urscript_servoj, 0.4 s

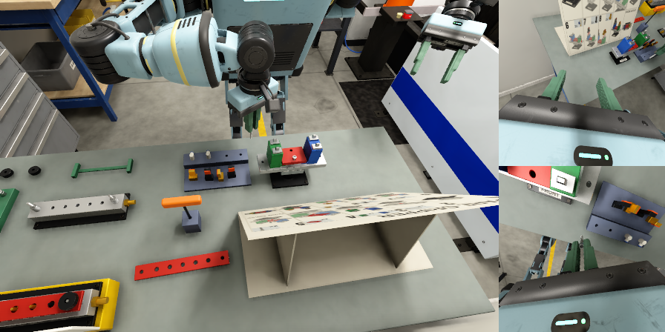R joints 110 30 -82 113 -90 97 51, 425 -96 115, 0 -1 -100, 52 -85 1, 9. L joints 79 106 -47 137 -76 40 0, 408 337 230, 64 -44 -64, -57 -82 0, 58. Torso joints 441. Base. Camera 858 -165 566, -56 9 -82, 12 99 2
servoj([1.9220, 0.5227, -1.4383, 1.9659, -1.5642, 1.6958, 0.8899]) # right
rq_move(235) # right
servoj([1.3770, 1.8466, -0.8215, 2.3885, -1.3350, 0.7002, -0.0034]) # left
rq_move(120) # left
set_torso([0.441])
set_base([0.000, 0.000, 0.0000])

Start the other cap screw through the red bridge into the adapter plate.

servoj([1.9564, 0.4508, -1.4305, 1.9179, -1.5336, 1.7119, 0.0869]) # right
rq_move(255) # right
servoj([1.3797, 1.8478, -0.8186, 2.3888, -1.3320, 0.7022, -0.0037]) # left
set_torso([0.440])
set_base([0.000, 0.000, 0.0002])
